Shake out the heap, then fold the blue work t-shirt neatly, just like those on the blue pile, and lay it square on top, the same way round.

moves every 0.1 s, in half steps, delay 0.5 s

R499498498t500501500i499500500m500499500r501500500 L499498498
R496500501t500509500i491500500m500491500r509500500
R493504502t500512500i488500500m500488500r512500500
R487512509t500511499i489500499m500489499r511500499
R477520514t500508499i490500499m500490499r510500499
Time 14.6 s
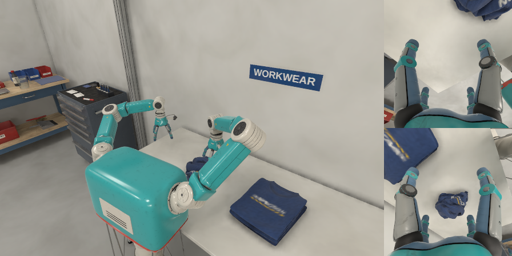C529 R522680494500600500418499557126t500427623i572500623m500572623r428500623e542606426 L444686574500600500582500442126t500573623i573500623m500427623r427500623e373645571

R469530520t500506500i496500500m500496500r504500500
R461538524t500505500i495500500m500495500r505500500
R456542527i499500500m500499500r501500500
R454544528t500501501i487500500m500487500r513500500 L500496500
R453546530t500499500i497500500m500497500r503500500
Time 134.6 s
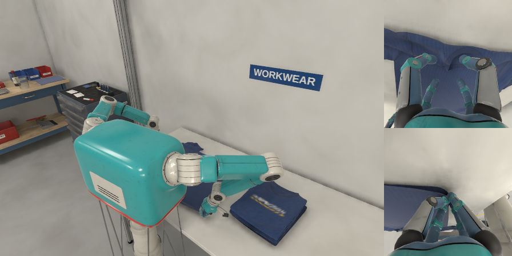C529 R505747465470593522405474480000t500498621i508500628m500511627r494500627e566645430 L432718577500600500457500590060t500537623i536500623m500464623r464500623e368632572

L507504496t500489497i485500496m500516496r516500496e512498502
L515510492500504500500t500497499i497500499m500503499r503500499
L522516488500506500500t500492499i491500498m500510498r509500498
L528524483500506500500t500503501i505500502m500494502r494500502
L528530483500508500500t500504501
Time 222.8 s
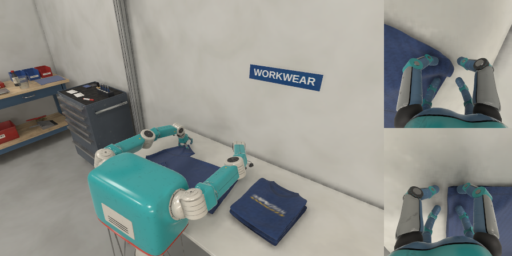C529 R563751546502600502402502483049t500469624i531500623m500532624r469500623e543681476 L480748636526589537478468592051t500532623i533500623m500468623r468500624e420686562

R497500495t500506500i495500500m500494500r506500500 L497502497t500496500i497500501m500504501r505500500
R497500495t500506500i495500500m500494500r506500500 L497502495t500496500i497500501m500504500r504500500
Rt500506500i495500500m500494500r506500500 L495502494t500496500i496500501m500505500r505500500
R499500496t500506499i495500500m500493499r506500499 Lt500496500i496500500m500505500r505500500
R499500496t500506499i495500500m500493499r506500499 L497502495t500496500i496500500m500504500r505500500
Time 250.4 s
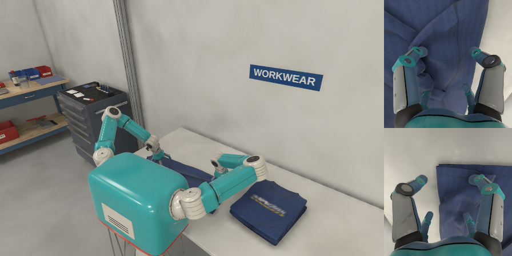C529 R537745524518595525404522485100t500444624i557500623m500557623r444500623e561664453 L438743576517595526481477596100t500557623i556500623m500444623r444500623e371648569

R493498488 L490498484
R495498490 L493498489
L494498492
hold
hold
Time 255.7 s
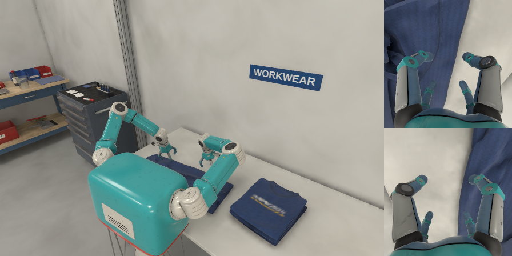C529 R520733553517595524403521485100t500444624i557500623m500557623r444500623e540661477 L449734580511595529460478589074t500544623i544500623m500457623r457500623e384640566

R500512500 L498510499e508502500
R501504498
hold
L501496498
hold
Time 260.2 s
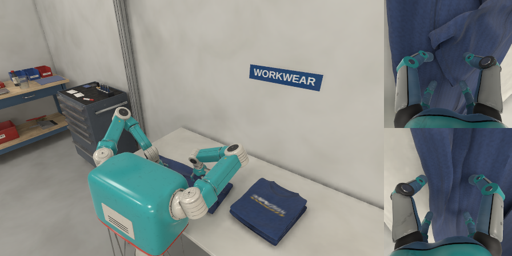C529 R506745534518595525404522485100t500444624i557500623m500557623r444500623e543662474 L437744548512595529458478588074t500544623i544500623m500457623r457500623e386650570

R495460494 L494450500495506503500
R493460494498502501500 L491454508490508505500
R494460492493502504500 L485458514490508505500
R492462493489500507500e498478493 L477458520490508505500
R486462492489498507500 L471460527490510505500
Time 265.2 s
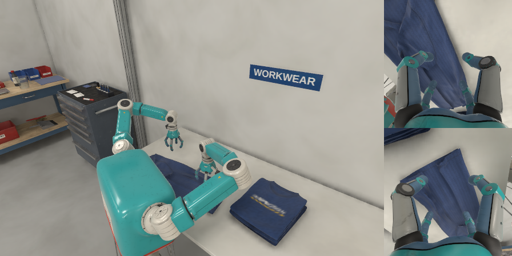C529 R512713492500600500404500527095t500446624i555500623m500555623r446500623e534647425 L461712578500600499527501596071t500543623i543500623m500458623r458500623e390644585

R506504487504484501500t500504500m500496500r503500500 L573508457502528501500m500492502
R506508487503486503500t500505499i493500499m500493499r507500499 L575510458501530502500e590498479
R505508485501486502500t500501500i499500500m500499500r501500500 L576510456501530502500e590500473
R505508485502484501500 L572510455501528502500
R503510484504484501500t500499500 L569510452501528502500
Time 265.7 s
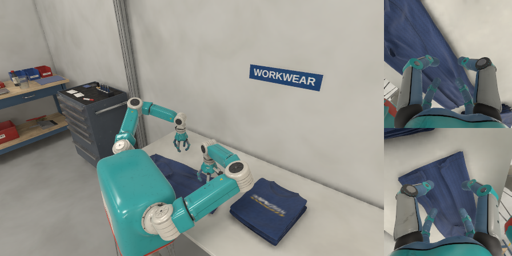C529 R513714492499600501401499516071t500458624i541500623m500542623r459500623e536649423 L475714572498600501543500590054t500535623i533500622m500467622r467500622e405642585

R502510486503486503500 L569512452500526500500
R502510486501486502500 L567514451500526500500
R502512486502484501500 L565514451499524502500
R503512484504484501500 L564514448499524502500
R503514484501486502500 L564514446500524500500
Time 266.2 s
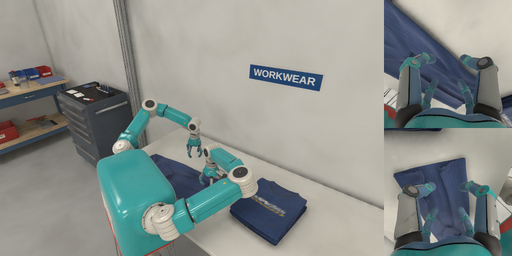C529 R515717488497600503400497501064t500461623i538500623m500538623r462500623e539652419 L495718560495600502566501575063t500538623i538500623m500462623r462500623e429643579

R502514486501488502500 L562516448500524500500
R500516485 L560516447500524500500
R501518482e504504487 L561516443499524502500
R499522481 L559518443501524502500
R499524483 L559520443500524500500
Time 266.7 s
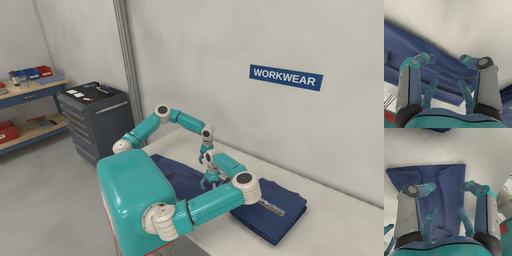C529 R516721484494600505401494486064t500461623i538500623m500538623r462500623e542655414 L514722547494600503582503557063t500538623i538500623m500461623r462500623e449649569

R498528480 L557520442500524500500
R498528480 L555518443500522500500
R497524482 L545516449500520500500
R498518487 L535512460500516500500
R497514491 L523508473502510501500
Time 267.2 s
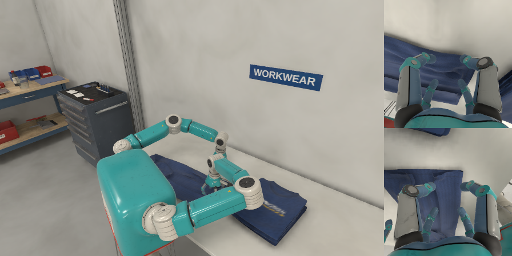C529 R516727480493600505402494482064t500461623i538500623m500538623r462500623e543657411 L531728532493600504593505537063t500538623i538500623m500461623r462500623e465658553

R497508495 L513502483502506501500
L504498493
hold
hold
L500496500
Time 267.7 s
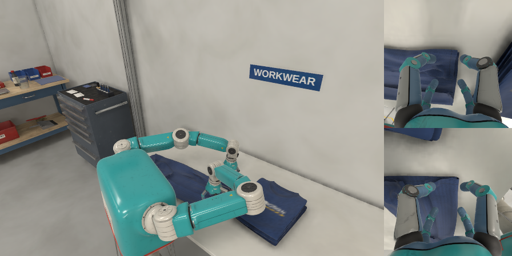C529 R516733476493600505402494482064t500461623i538500623m500538623r462500623e544661408 L543733520493600504598506520063t500538623i538500623m500461623r462500623e476669530

hold
hold
R499500498 L498500499
R501504498 L498504499
R500510500 L497510497
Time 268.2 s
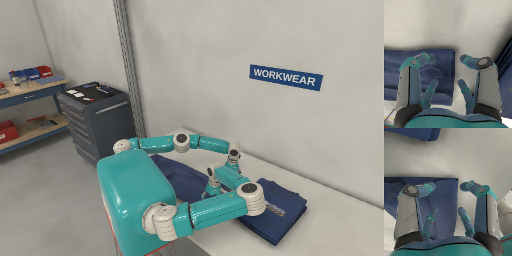C529 R516735476493600505402494482064t500461623i538500623m500538623r462500623e545662407 L544733518492600505598506518063t500538623i538500623m500461623r462500623e477672525

R499516502 L497516497
R501520502 L496520499
R501522502 L496522499
R502520501 L496522499
R502520501 L497522497
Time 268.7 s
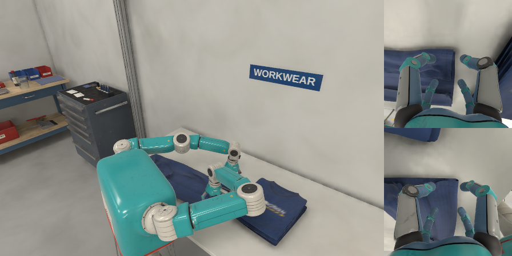C529 R516736475493600505402494482064t500461623i538500623m500538623r462500623e545663407 L544734518493600505598506518063t500538623i538500623m500461623r462500623e477672524

R501522502 L497522497499500498500
R501522502 L495522496
R501520502501498498500e501506504 L496520499500500500500
R500518500 L497518497e498510493
R500510500500500500500 L497510497e500506494
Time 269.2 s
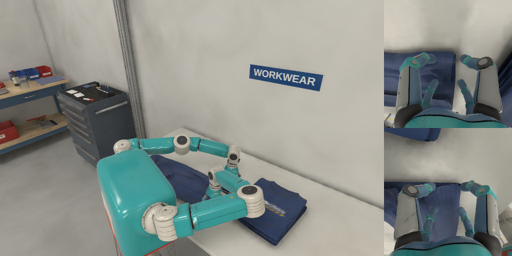C529 R517742476493600505402494482064t500461623i538500623m500538623r462500623e545666409 L544741518493600505598506518063t500538623i538500623m500461623r462500623e477675525

R500504500 L498502499e497500497
Le498506499
R500498500
hold
hold
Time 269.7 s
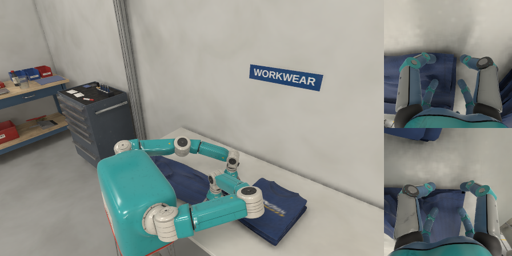C529 R518748477493600505402494481064t500461623i538500623m500538623r462500623e545669410 L543747517493600505598506518063t500538623i538500623m500461623r462500623e477679526

hold
R498500499 L498500499
R498502499 L498502499
R498502499 L498502499
R498502499 L498502499
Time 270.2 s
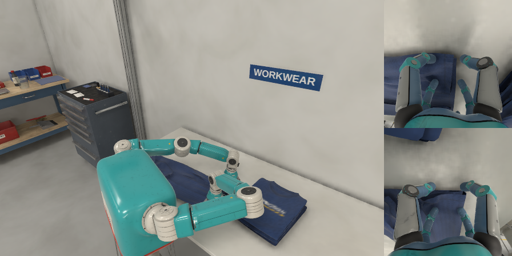C529 R518749477493600505402494482064t500461623i538500623m500538623r462500623e545669410 L543748517493600505598506518063t500538623i538500623m500461623r462500623e477679525

R498502499 L498502499
R498502499 L498502499
L498500499
R498502499 L498500499
L498502499
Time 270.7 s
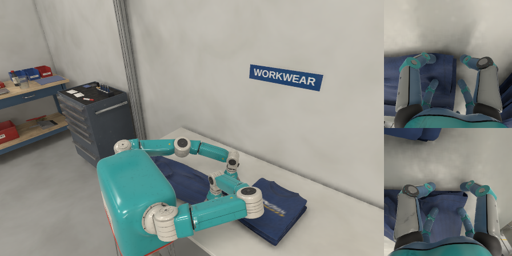C529 R518749477493600505402494482064t500461623i538500623m500538623r462500623e545670410 L543749517493600505598506518063t500538623i538500623m500461623r462500623e477680525

L498502499
R500498500
hold
hold
R498498499t500504500i496500500m500496500r504500500 L498500501t500496500i496500500m500504500r504500500
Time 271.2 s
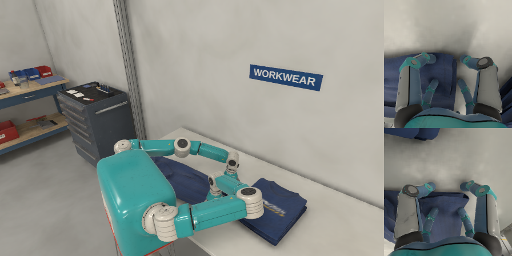C529 R517751477493600505402494482064t500461623i538500623m500539623r462500623e545671411 L543750517493600505598506518063t500538623i538500623m500462623r462500623e477680525

R496498501t500505500i495500500m500495500r505500500 L496500501t500495500i495500500m500505500r505500500
R495498503t500505500m500495500 L495500503t500495500m500505500
R495498503t500505500i495500500m500495500r505500500 L495500503t500495500i495500500m500505500r504500500
R495498503t500505500i495500500m500495500r505500500 L495500503t500495500i495500500m500505500r504500500
Rt500505500m500495500r505500500 L495500503t500495500i495500500m500505500r504500500
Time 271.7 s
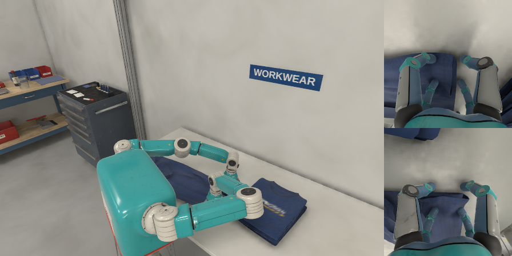C529 R518751477493600505402494482065t500461623i538500623m500539623r462500623e545671411 L543750517493600505598506518063t500538623i538500623m500462623r462500623e477681525

R496498501t500505500i496500500m500494500r505500500 L497500503t500495500i495500500m500505500r504500500
R496498501t500505500i496500500m500494500r505500500 L497500503t500495500i495500500m500505500r504500500
R495498503t500505500i496500500m500494500r505500500 L495500503t500495500i495500500m500505500r504500500
Rt500505500i496500500m500494500r505500500 L495500503t500495500i495500500m500505500r504500500
R496498501t500505500i496500500m500494500r505500500 L497500503t500495500i495500500m500505500r504500500
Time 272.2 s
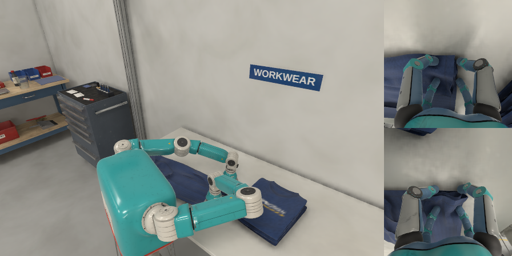C529 R517751477493600505402494482049t500469623i531500623m500532623r468500623e545671412 L542750517493600505598506518049t500530623i531500623m500467623r467500623e477680527

R496498501t500505500i495500500m500494499r505500500 L497500503t500495500i495500500m500505500r504500500
R495498503t500505500m500493499r506500500 L497500503t500495500i495500500m500505500r504500500
Rt500505500i495500500r506500500 L496500505t500495500i494500500m500505500r504500500
R496498501t500506500i495500500m500495500r506500500 Lt500495500i494500500m500505500r504500500
R496498501t500506500i495500500m500495500r507500499 L495500503t500494500i494500500m500505500r505500500
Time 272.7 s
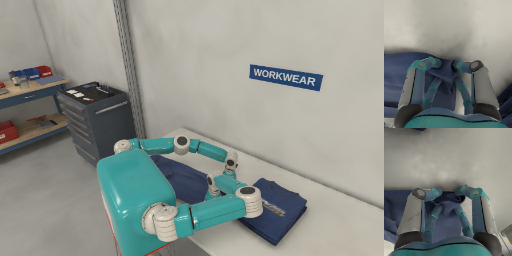C529 R516751478493600505402494482036t500476623i527500623m500525624r474500623e545671412 L541750518493600505598506518038t500523623i526500623m500472623r472500623e476679529

R494500500t500506500i495500500m500495500r507500499 L495502503t500494500i494500499m500506500r505500500
R495500503t500506500i495500500m500494500r507500499 L495502503t500494500i493500500m500506500r505500500
R496500501t500506499i495500500m500494499r507500499 L495502503t500494500m500506500r506500500
R496500501t500506499i494500500m500493499r507500499 L496502505t500494499i493500499m500501499r506500499
R494500500t500506499i494500499m500493499r503500499 L496502505t500493499i492500499r507500499
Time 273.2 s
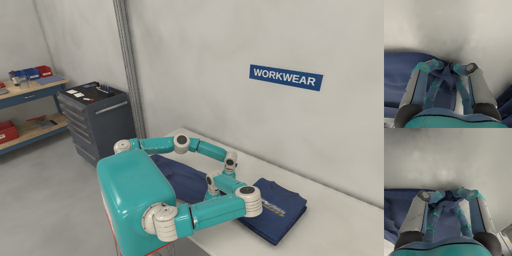C529 R515751479493600505402494482020t500484624i520500623m500518623r480500624e544671413 L540750519493600505598506518024t500515624i519500624m500477623r477500623e476678531

R494500500t500506499i493500499m500493499 L494504505t500493499i492500499r507500499
Rt500507499i493500499m500492499 Li497500499r507500500
Rt500502499i493500499m500497498 Lt500498498r506500499
Ri491500499 Lm500501500r507500499
Rt500509495i489500494m500487494r511500495 Li497500498r508500499
